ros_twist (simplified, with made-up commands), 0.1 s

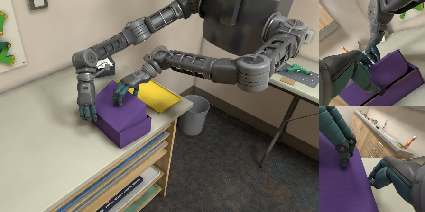R 719 -107 886, -1 13 -99, 61 78 10, 0, tips 14 42 124, 21 51 126, 4 50 125, -13 51 122. L 593 -77 933, 33 -4 -94, -94 8 -33, 65, tips 15 -6 124, 21 -85 125, 4 -85 125, -12 -83 122. Base. Camera 1106 613 1577, -57 -55 -61, -73 67 8

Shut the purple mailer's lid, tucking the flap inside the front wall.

right_twist: {linear: {x: 0.000, y: 0.000, z: 0.000}, angular: {x: 0.00, y: 0.00, z: 0.00}}
right_gripper: {position: 0.000}
right_thumb: {thumb_x: 0.000, thumb_y: 0.000, thumb_z: 0.000}
right_index: {index_x: 0.000, index_y: 0.000, index_z: 0.000}
right_middle: {middle_x: 0.000, middle_y: 0.000, middle_z: 0.000}
right_ring: {ring_x: 0.000, ring_y: 0.000, ring_z: 0.000}
left_twist: {linear: {x: -0.019, y: 0.002, z: -0.029}, angular: {x: 0.03, y: 0.08, z: 0.00}}
left_gripper: {position: 0.047}
left_thumb: {thumb_x: 0.000, thumb_y: -0.011, thumb_z: 0.000}
left_index: {index_x: 0.000, index_y: 0.000, index_z: 0.000}
left_middle: {middle_x: 0.000, middle_y: 0.000, middle_z: 0.000}
left_ring: {ring_x: 0.000, ring_y: 0.000, ring_z: 0.000}
cmd_vel: {linear: {x: 0.000, y: 0.000}, angular: {z: 0.00}}
